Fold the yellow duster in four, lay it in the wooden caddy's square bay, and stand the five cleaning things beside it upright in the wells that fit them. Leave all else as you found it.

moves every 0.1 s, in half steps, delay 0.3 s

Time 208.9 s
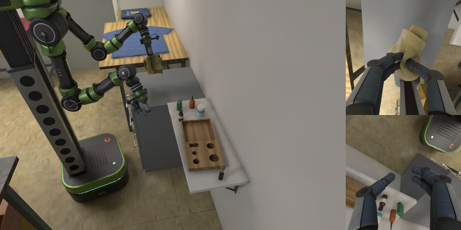C542 R458695476500600500424500565035t500473645i512525647m488525647e367677484 L462674595515599501525497403001t500512644i512493646m488493646e376663596

L490480448499494518500
L493490472
hold
hold
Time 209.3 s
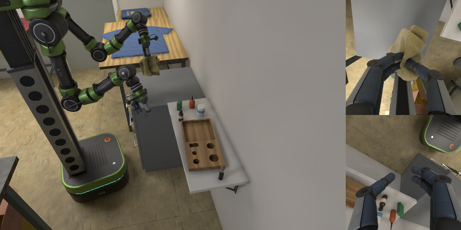C542 R457695475500600500424500565035t500473645i512525647m488525647e367677484 L459668579505600500531499405001t500512644i512494645m488493646e380661590

hold
hold
hold
hold
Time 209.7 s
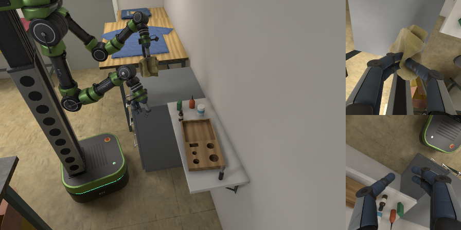C542 R458695475500600500424500565035t500473645i512525647m488525647e367677484 L458667575500600500533500405001t500512644i512494645m488493646e382660588

hold
hold
hold
hold
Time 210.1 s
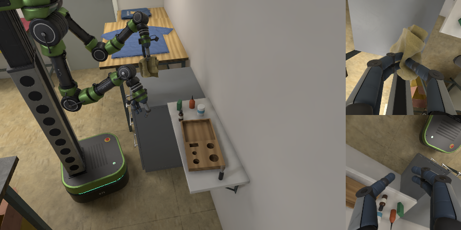C542 R458695475500600500424500565035t500473645i512525647m488525647e367677484 L458667575500600500533500405001t500512644i512494645m488493646e382660588

hold
hold
B500498499
B501492498
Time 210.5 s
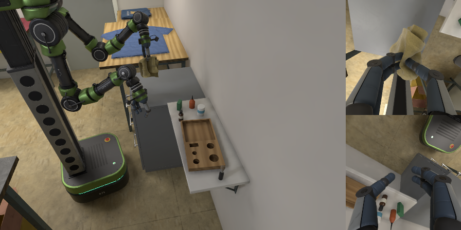C542 R458695475500600500424500565035t500473645i512525647m488525647e367677484 L458667575500600500533500405001t500512644i512494645m488493646e382660588

B503482497
B505471495
B507461493
B508453492
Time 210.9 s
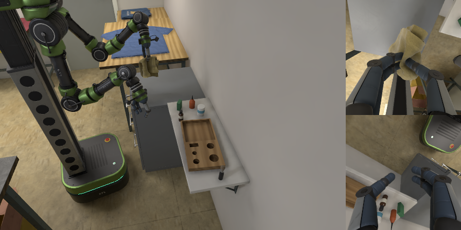C542 R458695475500600499424500565035t500473645i512525647m488525647e367677483 L459667574500600500532500405001t500512644i512494645m488493646e382660587

L500498494 B509446491
B510441489
B510437488
B511434488
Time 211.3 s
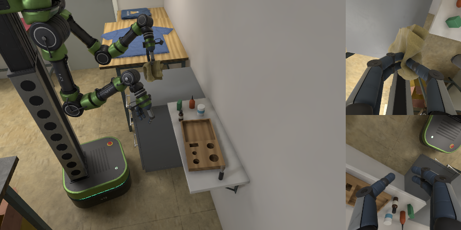C542 R465695460500600499426500567035t500473645i512525647m488525647e374677470 L468667560500600500531500405001t500512644i512494645m488493646e392660574

B511432488
B511431487
B511433487
B511436488
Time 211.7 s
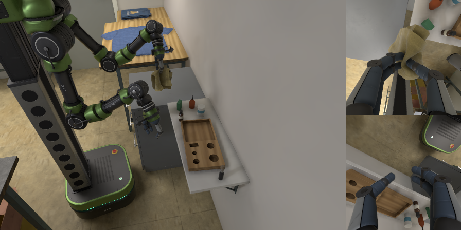C542 R477695434500600499428500569035t500473645i512525647m488525647e386677447 L482667534500600500528500404001t500512644i512493645m488493646e407660550

B510441490
B508446491
B507454492
Lt500477487 B506462493
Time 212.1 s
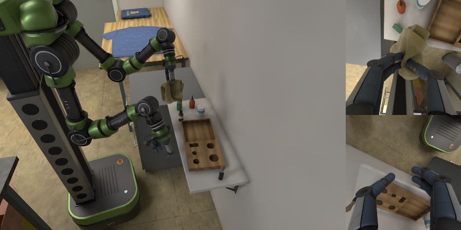C542 R488695405500600500430500572035t500473645i512525647m488525647e398677422 L498667504500600500524500403001t500512644i512493645m488494646e423660524

B505471494
B504481496
B502491498
B504492495
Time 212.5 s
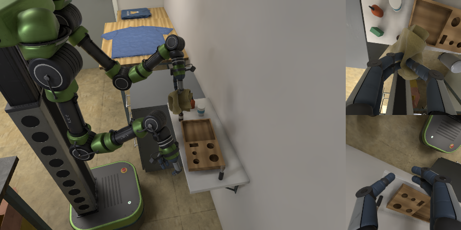C542 R496695384500600500432500573035t500473645i512525647m488525647e406677403 L508667483500600500522500402001t500512644i512493645m488494645e433660505

B511483487
B520469477
B527458470
B529454467
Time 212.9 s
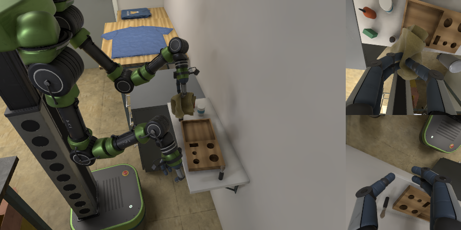C542 R498695379500600500433500574035t500473645i512525647m488525647e409677398 L511667478500600500521500402001t500512643i512493645m488494645e436660500

B528457470
B521467476
B512481486
hold
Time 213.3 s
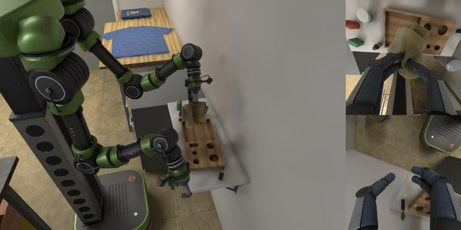C542 R504695362500600499438500578035t500473645i512525647m488525647e419677384 L524667460500600500515500401001t500512643i512493645m488494645e454660483

hold
hold
hold
hold
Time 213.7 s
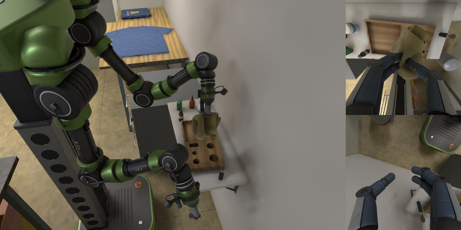C542 R511695344500600500442500582035t500473645i512525647m488525647e424677375 L536667440500600500509500400001t500512643i512494645m488494645e464660472

hold
hold
hold
hold
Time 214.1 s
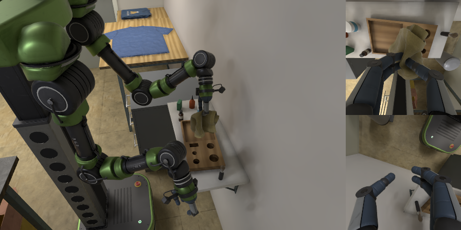C542 R510695345500600500442500582035t500473645i512525647m488525647e424677375 L535667442500600500509500400001t500512643i512494645m488494645e464660473

hold
hold
hold
hold
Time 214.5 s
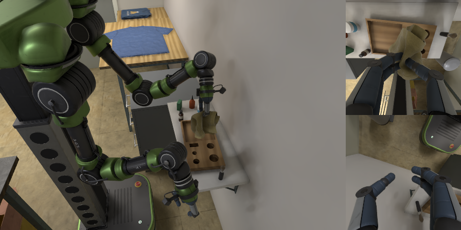C542 R510695345500600500442500582035t500473645i512525647m488525647e424677375 L535667442500600500509500400001t500512643i512494645m488494645e464660473

hold
hold
hold
hold
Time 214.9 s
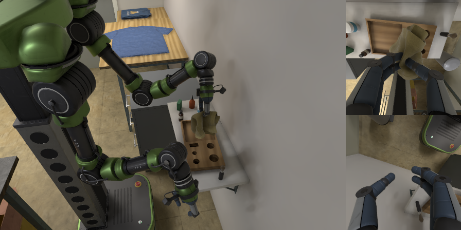C542 R510695345500600500442500582035t500473645i512525647m488525647e424677375 L535667442500600500509500400001t500512643i512494645m488494645e464660473

hold
hold
hold
hold
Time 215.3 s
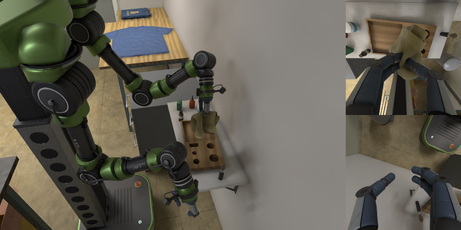C542 R510695345500600500442500582035t500473645i512525647m488525647e424677375 L535667442500600500509500400001t500512643i512494645m488494645e464660473

hold
L496506504498500496500
L496516506498500492500
L496538512
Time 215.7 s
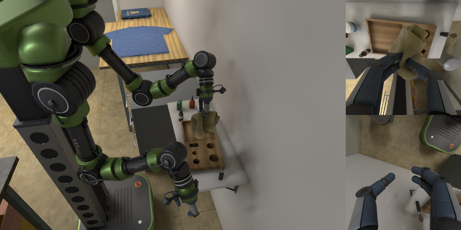C542 R510695345500600500442500582035t500473645i512525647m488525647e424677375 L535667442500600500509500400001t500512643i512494645m488494645e464660473

L495556518500500498500
L495572522500500504500
L495578522502500506500
L495580524
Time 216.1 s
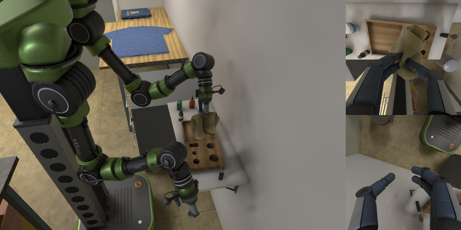C542 R510695345500600500442500582035t500473645i512525647m488525647e424677375 L535669442503600499509499400001t500512643i512494645m488494645e461662473

L495578526
L494570538
L492562552
L491556562
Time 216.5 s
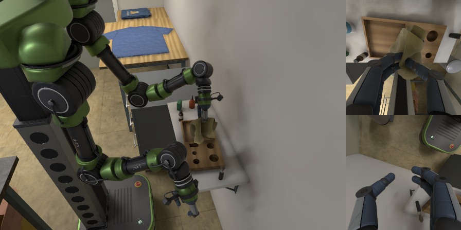C542 R510695345500600500442500582035t500473645i512525647m488525647e424677375 L534680445500600500509500400001t500512643i512494645m488494645e457665475

L491554566
L493556564
L493558562
L494560558
